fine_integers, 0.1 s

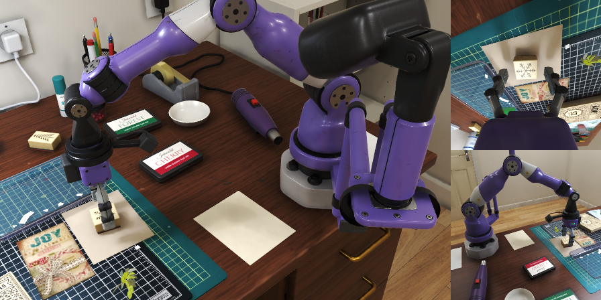R 368 139 38, -1 0 -100, -49 87 0, 65. Camera 109 714 600, 7 -80 -60, -100 -8 -1
36783,13855,3822,7938,-30332,21,6475

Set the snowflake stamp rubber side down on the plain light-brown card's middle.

36783,13855,6922,7936,-30331,23,8193
